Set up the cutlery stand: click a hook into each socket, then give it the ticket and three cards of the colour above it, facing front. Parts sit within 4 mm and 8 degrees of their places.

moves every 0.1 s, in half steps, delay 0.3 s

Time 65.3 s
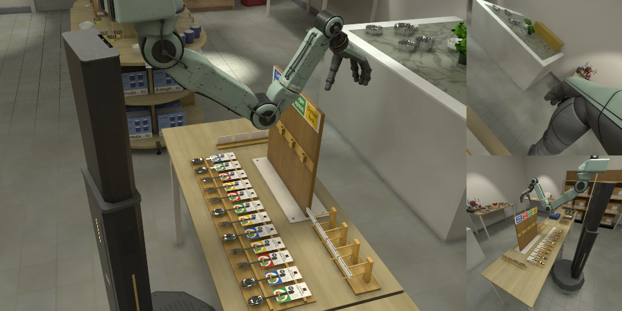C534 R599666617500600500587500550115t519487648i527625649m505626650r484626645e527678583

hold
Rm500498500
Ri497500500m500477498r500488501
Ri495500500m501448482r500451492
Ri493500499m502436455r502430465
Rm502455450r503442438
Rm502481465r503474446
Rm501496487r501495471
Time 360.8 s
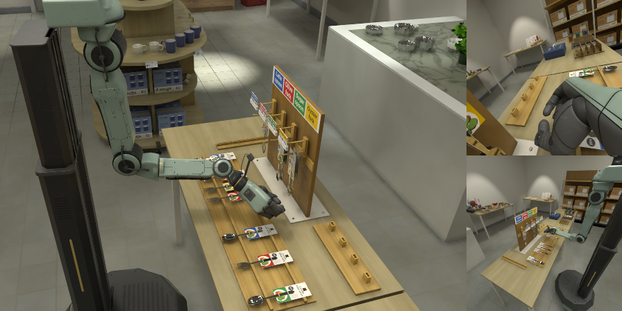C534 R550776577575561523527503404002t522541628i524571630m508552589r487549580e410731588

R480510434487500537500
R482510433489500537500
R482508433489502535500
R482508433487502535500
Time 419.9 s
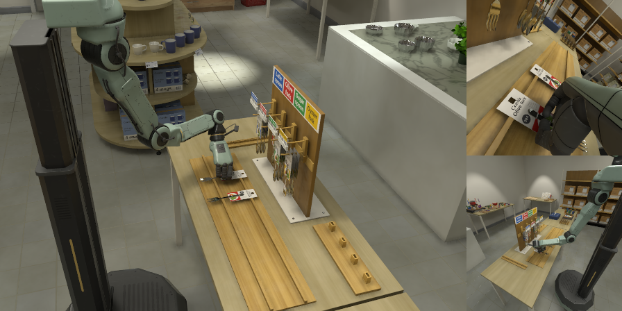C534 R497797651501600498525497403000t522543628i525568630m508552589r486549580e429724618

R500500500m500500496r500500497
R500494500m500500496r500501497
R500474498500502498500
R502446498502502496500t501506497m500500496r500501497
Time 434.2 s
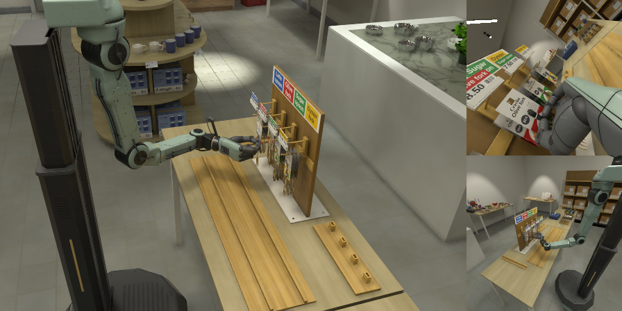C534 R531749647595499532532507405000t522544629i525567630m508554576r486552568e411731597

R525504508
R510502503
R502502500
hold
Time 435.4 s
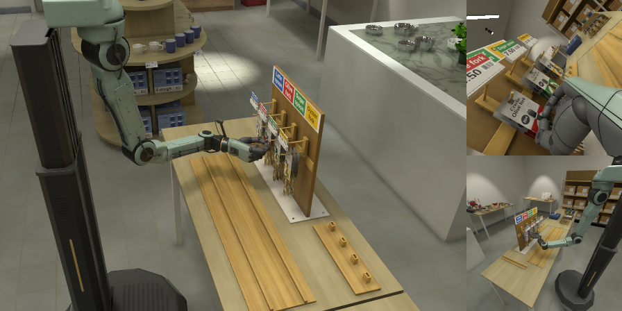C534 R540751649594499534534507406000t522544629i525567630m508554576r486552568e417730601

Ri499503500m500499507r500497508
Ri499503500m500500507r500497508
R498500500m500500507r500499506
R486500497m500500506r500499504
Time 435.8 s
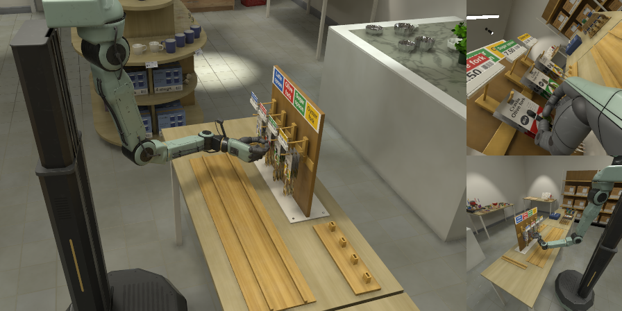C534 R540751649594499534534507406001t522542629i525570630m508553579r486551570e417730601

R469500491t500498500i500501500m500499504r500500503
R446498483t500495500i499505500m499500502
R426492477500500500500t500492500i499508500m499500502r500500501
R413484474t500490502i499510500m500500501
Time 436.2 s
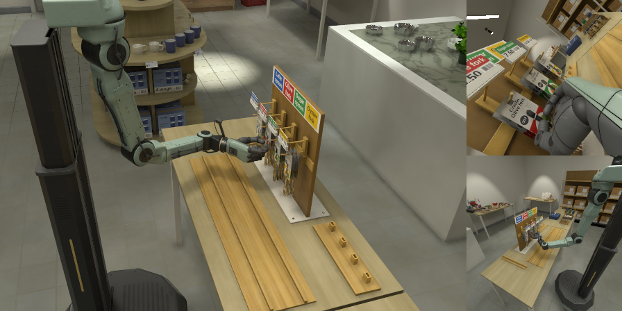C534 R538751648594499534534507406002t522541629i524572630m508553587r486548578e416730600

R415476474t500493500
R438480480
R461486488
R482494496t500499500
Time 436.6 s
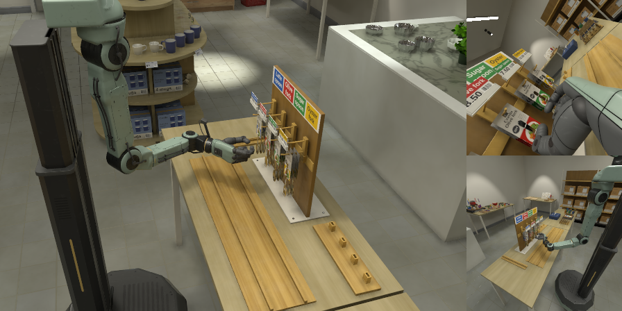C534 R521749643594500534534507406016t522532630i523581630m508552589r486548580e406731590

hold
hold
hold
hold
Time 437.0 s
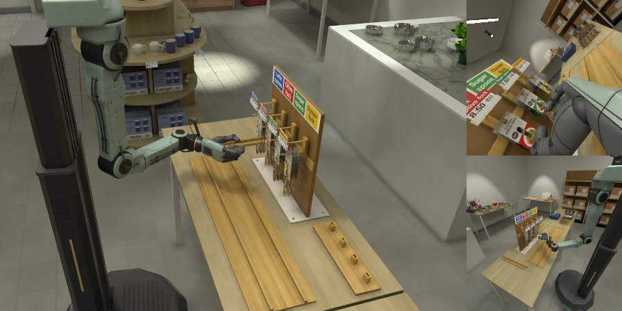C534 R513746641594499534534507406019t522529629i523583630m508552589r486548580e400731583

hold
hold
hold
hold
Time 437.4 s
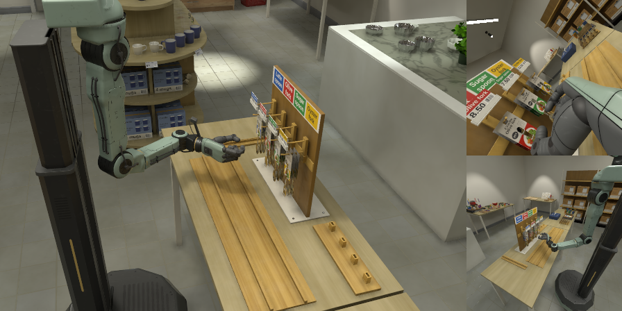C534 R514746641594499534534507406020t522529629i523583630m508552589r486548580e400731583

hold
hold
hold
hold
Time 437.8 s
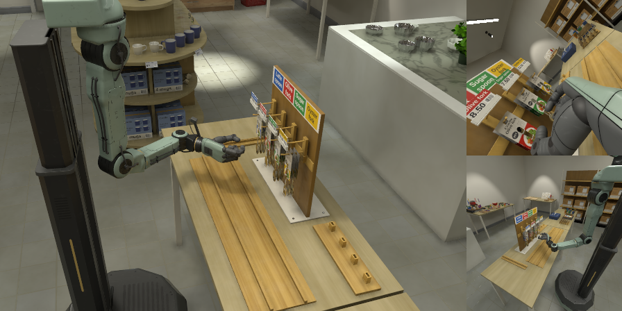C534 R514746641594499534534507406020t522529629i523583630m508552589r486548580e400731583

done
